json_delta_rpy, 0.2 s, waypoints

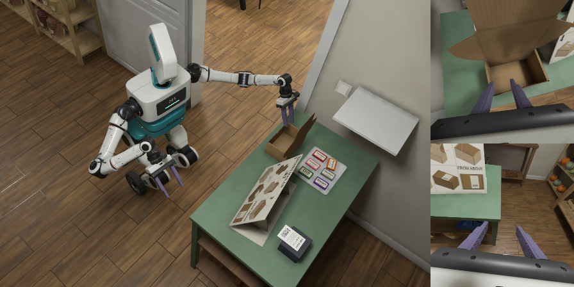R 516 -300 136, 71 0 -70, 0 -100 0, 80. L 618 469 142, 44 -8 -89, -1 -100 8, 45. Base. Camera 1195 -824 1666, -39 46 -80, 69 72 7

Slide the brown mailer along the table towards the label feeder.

{"right": {"position": {"x": 0.1, "y": 0.0, "z": 0.1}, "rotation": {"roll": 0.0, "pitch": 0.5, "yaw": 0.1}}, "left": {"position": {"x": 20.6, "y": 30.8, "z": -4.7}, "rotation": {"roll": 3.6, "pitch": 3.3, "yaw": 5.1}}, "base": {"forward": -0.2, "left": 0.0, "turn_left": 0.0}}
